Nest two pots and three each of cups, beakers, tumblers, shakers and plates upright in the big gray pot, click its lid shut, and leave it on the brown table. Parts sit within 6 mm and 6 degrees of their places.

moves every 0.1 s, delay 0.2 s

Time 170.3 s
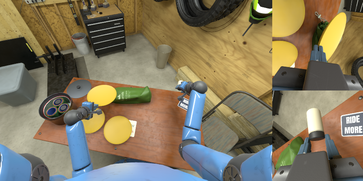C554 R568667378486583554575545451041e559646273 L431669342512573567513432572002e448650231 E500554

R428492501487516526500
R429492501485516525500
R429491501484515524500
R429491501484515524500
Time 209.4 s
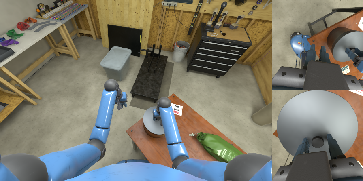C554 R538702334500600500599500514052e550650255 L476677347521598501597479507015e449646272 E500554

R511478493 L500499500500500500540
R525489486 L500500500500500500539
R539497477
R548500472
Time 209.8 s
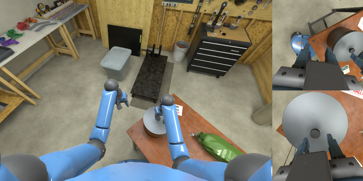C554 R541693332500600500599500514052e550650255 L476676347521598501597479507052e450646272 E500554

R548502472
R542503475
R529502482
R518501490 L499500500
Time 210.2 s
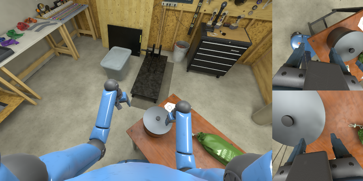C554 R563693320499600500599501514070e551651243 L476676347521598501597479507070e449646272 E500554

R508501496
hold
R501500500
hold
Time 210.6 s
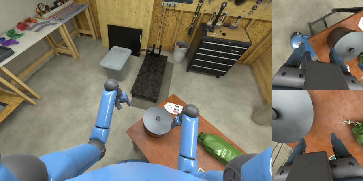C554 R568693317500600500599500514070e551650240 L476677347521598501597479507070e449646272 E500554

hold
hold
hold
hold
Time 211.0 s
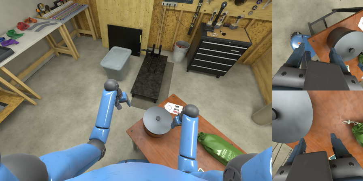C554 R568693317500600500599500514070e551650241 L476677347521598501597479507070e449646272 E500554

hold
hold
hold
hold
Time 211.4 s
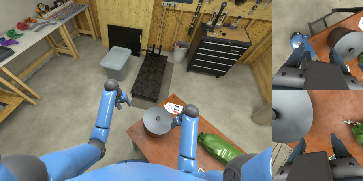C554 R568693317500600500599500514070e551650241 L476677347521598501597479507070e449646272 E500554

hold
hold
hold
hold
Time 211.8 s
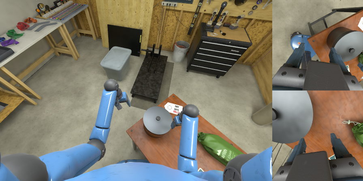C554 R568693317500600500599500514070e551650241 L476677347521598501597479507070e449646272 E500554

done
